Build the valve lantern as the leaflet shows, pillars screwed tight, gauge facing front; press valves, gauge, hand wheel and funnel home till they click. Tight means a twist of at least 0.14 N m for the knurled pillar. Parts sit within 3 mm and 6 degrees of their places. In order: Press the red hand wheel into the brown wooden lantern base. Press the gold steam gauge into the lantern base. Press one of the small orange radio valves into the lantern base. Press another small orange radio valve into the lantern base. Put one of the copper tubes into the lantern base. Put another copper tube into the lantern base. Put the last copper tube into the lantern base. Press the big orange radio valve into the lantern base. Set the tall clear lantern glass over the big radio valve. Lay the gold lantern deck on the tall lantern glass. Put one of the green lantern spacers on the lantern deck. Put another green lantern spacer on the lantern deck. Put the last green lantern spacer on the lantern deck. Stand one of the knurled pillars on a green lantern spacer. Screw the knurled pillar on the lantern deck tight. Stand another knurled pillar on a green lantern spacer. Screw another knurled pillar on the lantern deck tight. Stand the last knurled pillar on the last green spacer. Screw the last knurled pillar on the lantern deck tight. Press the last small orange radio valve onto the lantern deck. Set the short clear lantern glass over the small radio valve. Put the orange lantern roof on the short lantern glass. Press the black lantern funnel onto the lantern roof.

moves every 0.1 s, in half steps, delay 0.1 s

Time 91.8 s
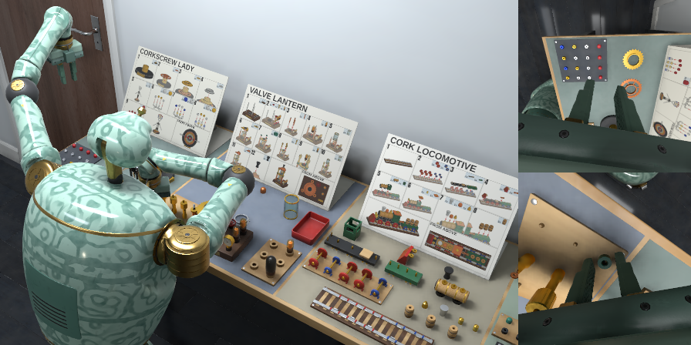C537 R420818614500600500402500479028e488763588 L341752708500600500574500567028e326729644

R501498498500500500472
hold
R498498499
hold
R500494500
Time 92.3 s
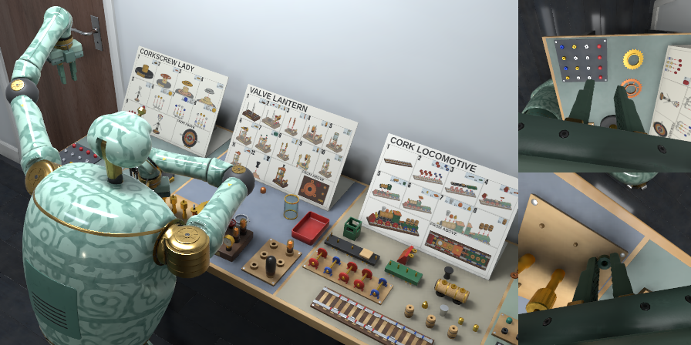C537 R420818614500600500402500479016e488763588 L341752708500600500574500567028e326729644

R501472498
R501446498
R500418500
R500398500
R503386497500498500500
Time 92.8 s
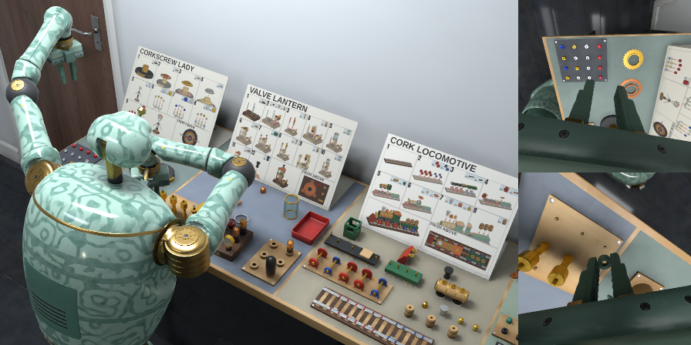C537 R420801614500600500402500479016e487751587 L341752708500600500574500567028e326729644

R512386492500494500500e503430487
R542408475500476500500e532444474
R573436456500456500500e567456457
R594462443500446500500e590472442
R602480436498442499500e596484431
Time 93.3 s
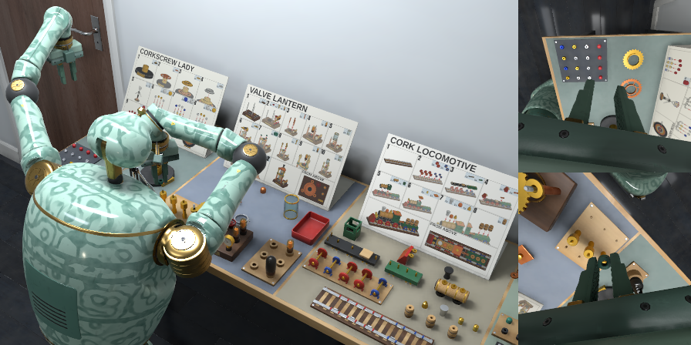C537 R434779605499600501412500452016e501737577 L341752708500600500574500567028e326729644

R599492437498440499500e591490425
R592504441498444499500e581500424
R566526458497460497500e557514446
R536542475497478497500e533524473
R515532489e516520490
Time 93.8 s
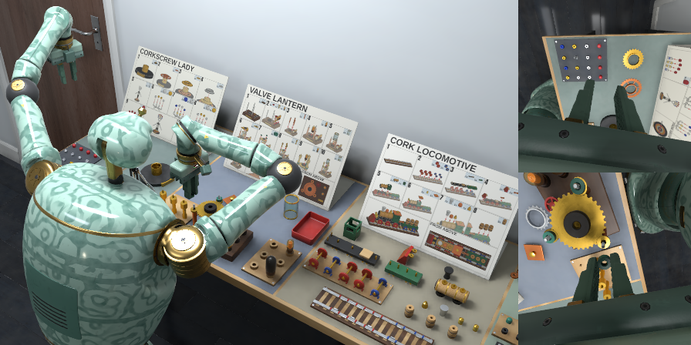C537 R454783592500600500440500420016e519739561 L341752708500600500574500567028e326729644

R505512497500498500500
hold
hold
R497508497
R497516497
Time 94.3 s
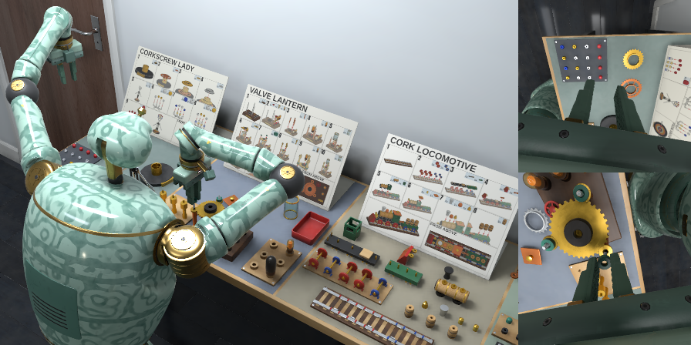C537 R455785592500600500440500420016e520741561 L341752708500600500574500567028e326729644

R500518497
R500516497
R498522499
R498528499
R501518498
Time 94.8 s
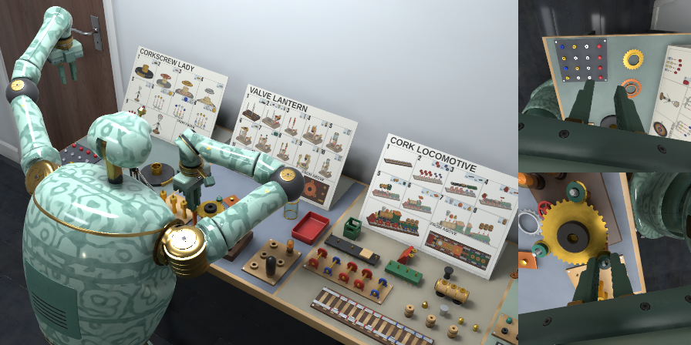C537 R455791592500600500440500420016e520744562 L341752708500600500574500567028e326729644

hold
R500504497
hold
R500504497500500500520
hold
R500502500
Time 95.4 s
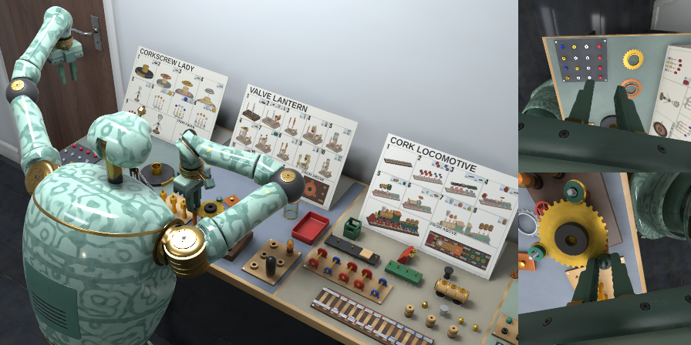C537 R455792592500600500440500420036e520745562 L341752708500600500574500567028e326729644

hold
R500494500
R499472502500496500500
R495452509500488500500
R480460533500462500500
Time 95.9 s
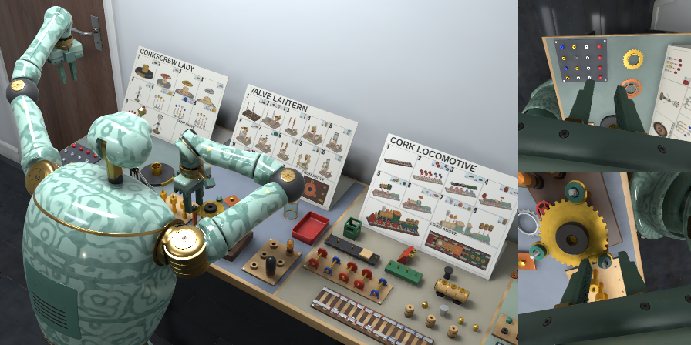C537 R455788592500600500442500418036e519741562 L341752708500600500574500567028e326729644

R469482557500434500500
R464520569500422500500
R464552569500422500500
R471560554502438501500
R478554536502456501500
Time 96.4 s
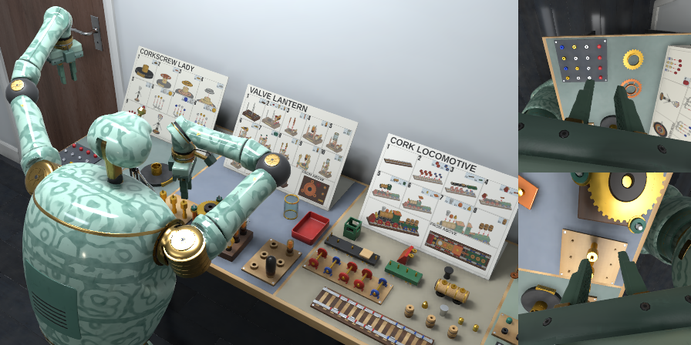C537 R446791608500600499501499400036e508740573 L341752708500600500574500567028e326729644

R489532517503476500500
R496510505
hold
hold
R500522500
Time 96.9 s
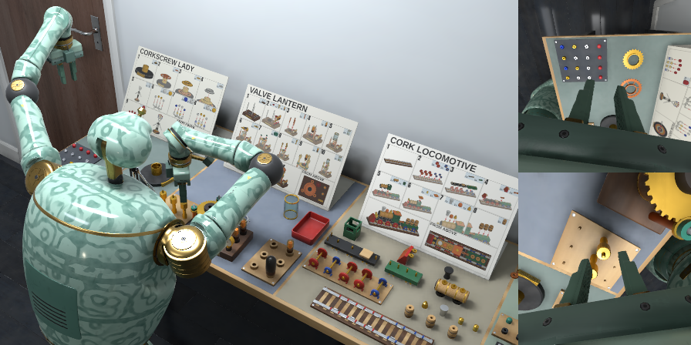C537 R444797612500600500515500401036e506742575 L341752708500600500574500567028e326729644

R502546501
R502554501
R500548500
R500528497
R498508499
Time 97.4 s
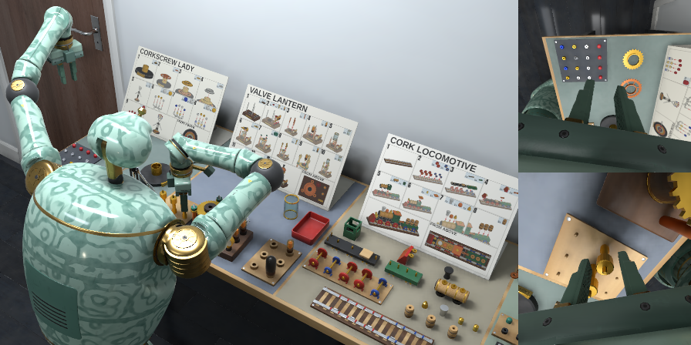C537 R444809612500600500515500401036e507749576 L341752708500600500574500567028e326729644

hold
hold
R501498498499500502464
hold
hold
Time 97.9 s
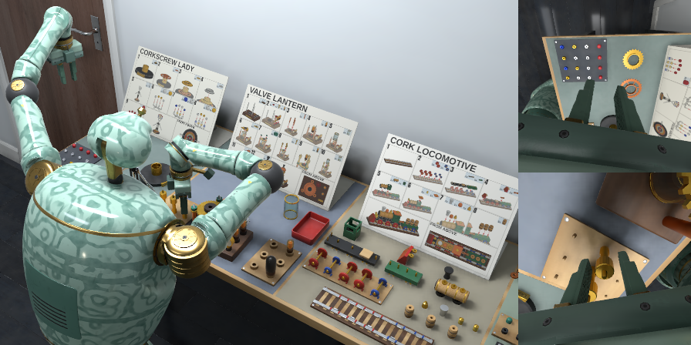C537 R445809612499600500515500401021e507749576 L341752708500600500574500567028e326729644

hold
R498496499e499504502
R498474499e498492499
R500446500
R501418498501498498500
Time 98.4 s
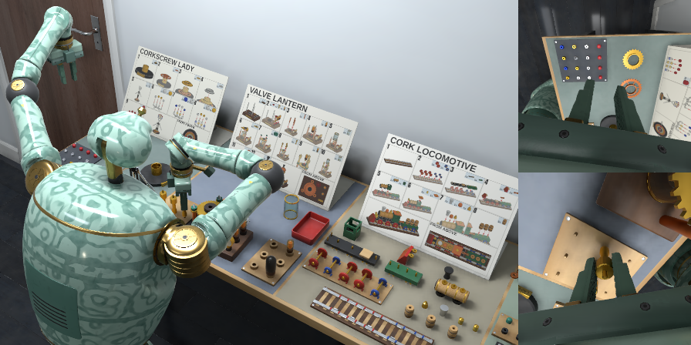C537 R445803612499600500515500401021e507747575 L341752708500600500574500567028e325729644

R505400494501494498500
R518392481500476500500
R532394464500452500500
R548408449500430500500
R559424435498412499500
